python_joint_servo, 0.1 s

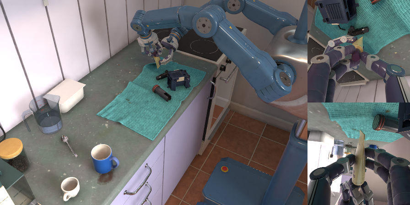R joints 117 -8 67 -101 65 -46, 672 50 1044, 9 88 -46, -99 1 -17, 12, tips 0 -13 144, 12 16 145, -12 16 146. L joints 128 -3 57 30 -73 -146, 673 93 1106, -2 -45 -89, 75 59 -31, 2, tips 0 10 145, 12 -14 147, -12 -4 145. Torso joints 765. Camera 36 1136 1835, 40 -65 -65, -85 -53 1
right.servo_j([2.048, -0.144, 1.176, -1.758, 1.135, -0.810])
right.gripper.move(0.012)
right.move_thumb(0.000, -0.013, 0.144)
right.move_index(0.012, 0.016, 0.145)
right.move_middle(-0.012, 0.016, 0.146)
left.servo_j([2.237, -0.050, 0.993, 0.526, -1.267, -2.553])
left.gripper.move(0.002)
left.move_thumb(0.000, 0.010, 0.145)
left.move_index(0.012, -0.014, 0.147)
left.move_middle(-0.012, -0.004, 0.145)
torso.move(0.765)

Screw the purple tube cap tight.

right.servo_j([2.046, -0.144, 1.171, -1.762, 1.139, -0.805])
right.gripper.move(0.000)
right.move_thumb(0.000, 0.006, 0.135)
right.move_index(0.012, -0.003, 0.137)
right.move_middle(-0.012, -0.002, 0.138)
left.servo_j([2.237, -0.050, 0.994, 0.526, -1.267, -2.556])
left.gripper.move(0.010)
left.move_thumb(0.000, 0.015, 0.145)
left.move_index(0.012, -0.018, 0.147)
left.move_middle(-0.012, -0.011, 0.145)
